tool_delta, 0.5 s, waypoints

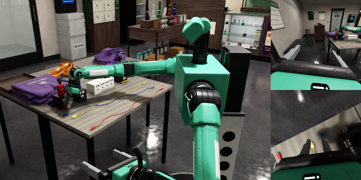R -417 686 1378, -31 93 -22, -59 0 81, 38. L -93 471 585, -77 7 64, 64 21 74, 110. Base. Camera 772, 0 39 92, 100 -1 0

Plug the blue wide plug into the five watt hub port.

R500531521500501500500 L500500500500500500500 B500500500
